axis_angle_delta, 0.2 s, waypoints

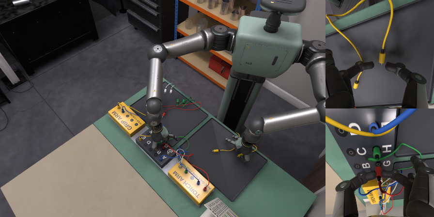R 588 -395 80, 7 22 -97, -86 50 6, 8, tips 0 -16 129, 23 77 145, 0 10 131, -23 78 145. L 493 12 24, -4 -3 -100, 78 62 -5, 23, tips 0 21 129, 23 -102 129, 0 -20 130, -23 -103 129. Base. Camera 1177 -205 1271, -56 -18 -81, -29 96 -1

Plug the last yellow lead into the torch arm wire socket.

right position: -0.1 0.0 -0.6; rotation: 0.02 -0.89 -0.46 0.1; gripper: 0.0; thumb: 0.0 1.7 -1.1; index: 0.0 0.0 0.0; middle: 0.0 -2.9 -2.5; ring: 0.0 0.0 0.0
left position: 0.2 0.2 -1.8; rotation: -0.59 -0.48 -0.65 0.5; gripper: 2.3; thumb: 0.0 0.0 0.0; index: 0.0 -0.1 -0.1; middle: 0.0 0.0 0.0; ring: 0.0 0.1 0.0
base: 0.0 0.0 0.0
